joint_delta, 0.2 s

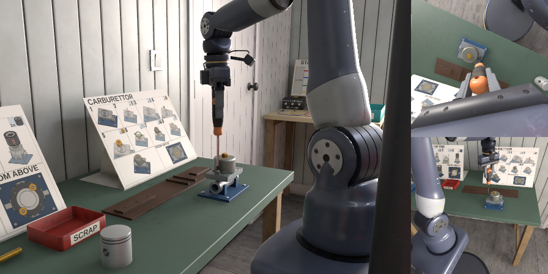R joints 16 19 84 -1 77 115, 450 -116 240, -2 -2 -100, -76 65 0, 31. Torso joints 480. Base. Camera -160 664 382, 63 -75 -21, -77 -64 0

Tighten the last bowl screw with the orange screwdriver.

R505502501507498774490 B500500500
